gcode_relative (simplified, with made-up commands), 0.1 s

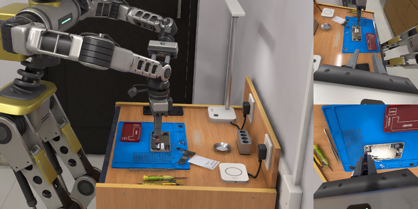R 455 -79 81, 0 0 -100, -37 93 0, 11. L 380 235 184, 0 -80 -60, -100 0 0, 40. Base. Camera 797 -1607 825, -20 90 -38, 97 23 3

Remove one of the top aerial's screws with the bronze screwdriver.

T1 G91 G1 X0.0 Y0.0 Z1.0 A0.0 B0.0 C0.0 S0.0
